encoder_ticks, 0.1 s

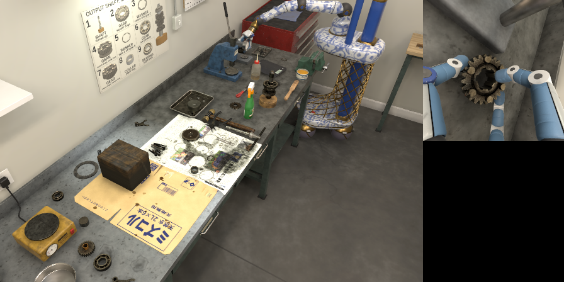R joints -34 77 -2 42 56 34 -17, 649 527 40, 23 69 -69, 93 4 35, 49, tips 0 -48 146, 9 6 137, -27 28 145. Torso joints 585. Base. Camera -552 2714 1248, 42 -63 -66, -83 -56 1
1658,2923,2027,2524,2688,2435,1858,49,0,-48,146,9,6,137,-27,28,145,585,0,0,2048

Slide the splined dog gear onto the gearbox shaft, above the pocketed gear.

1658,2915,2028,2534,2689,2434,1855,40,0,-35,145,23,14,144,-26,7,144,586,0,0,2048
